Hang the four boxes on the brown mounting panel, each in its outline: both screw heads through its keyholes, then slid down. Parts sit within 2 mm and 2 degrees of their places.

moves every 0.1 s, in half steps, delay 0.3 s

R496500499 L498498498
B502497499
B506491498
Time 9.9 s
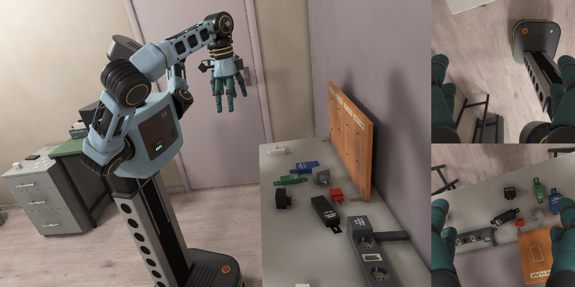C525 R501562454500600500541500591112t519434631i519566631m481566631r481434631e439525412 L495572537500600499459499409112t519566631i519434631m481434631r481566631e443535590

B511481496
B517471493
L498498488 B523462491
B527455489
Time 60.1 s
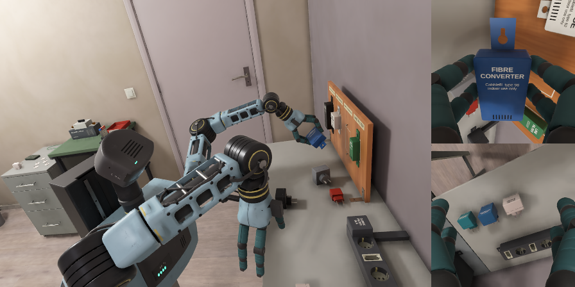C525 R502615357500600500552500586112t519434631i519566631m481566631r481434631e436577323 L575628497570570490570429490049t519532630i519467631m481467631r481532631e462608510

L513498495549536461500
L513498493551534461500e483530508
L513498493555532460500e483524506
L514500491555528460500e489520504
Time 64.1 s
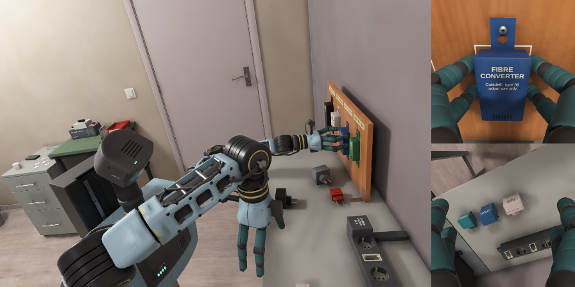C525 R502615357500600500552500586112t519434631i519566631m481566631r481434631e436577323 L598630483599501487487500401049t519532630i519467631m481467631r481532631e470642510

Lt500485497i500527493m500527493r500475493
L500502500t499500500i500501500m500499500r500500501
Lt500502500i500498500m500498500r500502500
Lt500504500i500496500m500496500r500504500
L500500500t500510500i500491500m500491500r500510500
L494498499t500519500i500482500m500482500r500518500
L470496502t500514500i500486500m500487500r500515500
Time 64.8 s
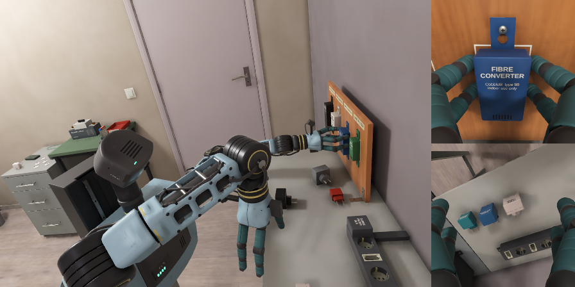C525 R502615357500600500552500586112t519434631i519566631m481566631r481434631e436578323 L598630482599501487487500401053t518534630i519464631m481464631r481534631e470642510

L440496506i500492500r500509500
L404496512
L384496514
L386496514
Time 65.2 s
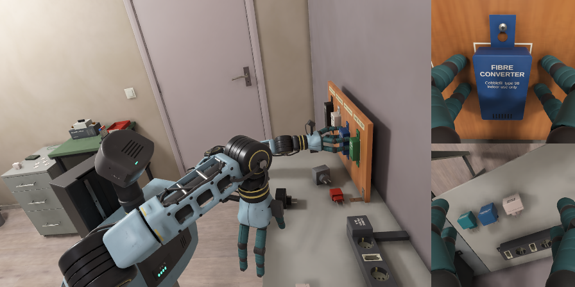C525 R502615357500600500552500586112t519434631i519566631m481566631r481434631e436577323 L596631483599501487487500401085t519551631i519449631m481450631r481550631e467643511

L404496510
L440498506
hold
hold
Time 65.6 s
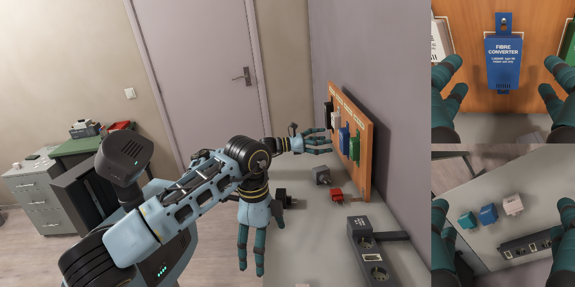C525 R502615357500600500552500586112t519434631i519566631m481566631r481434631e436578323 L579630485599501487487500401087t519551631i519449631m481449631r481551631e452643512

hold
L496498501
hold
L496498499
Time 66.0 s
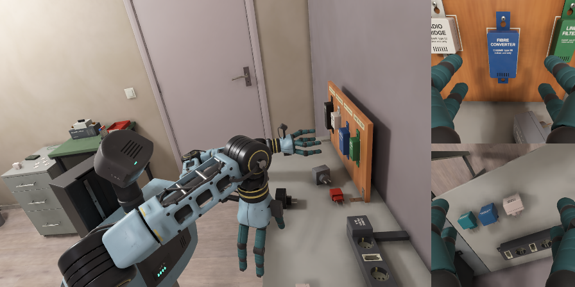C525 R502615357500600500552500586112t519434631i519566631m481566631r481434631e436578323 L572630486599501487487500401087t519551631i519449631m481449631r481551631e444642511

hold
hold
hold
hold
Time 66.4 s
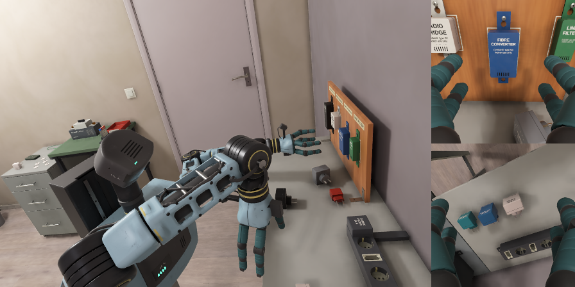C525 R502615357500600500552500586112t519434631i519566631m481566631r481434631e436578323 L572631486599501487487500401087t519551631i519449631m481449631r481551631e444642511

hold
hold
hold
hold
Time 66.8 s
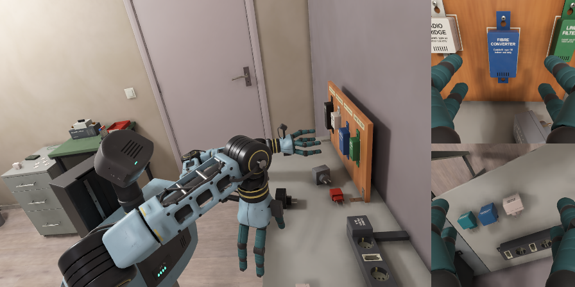C525 R502615357500600500552500586112t519434631i519566631m481566631r481434631e436578323 L572631486599501487487500401087t519551631i519449631m481449631r481551631e444642511

hold
hold
hold
hold
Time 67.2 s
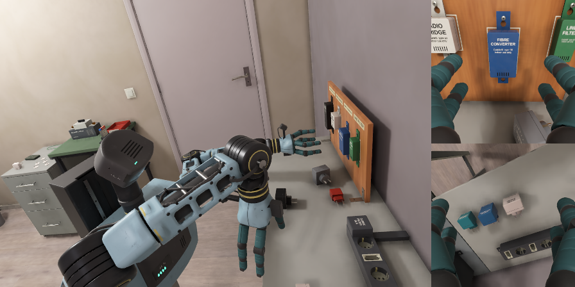C525 R502615357500600500552500586112t519434631i519566631m481566631r481434631e436578323 L572631486599501487487500401087t519551631i519449631m481449631r481551631e444642511

done
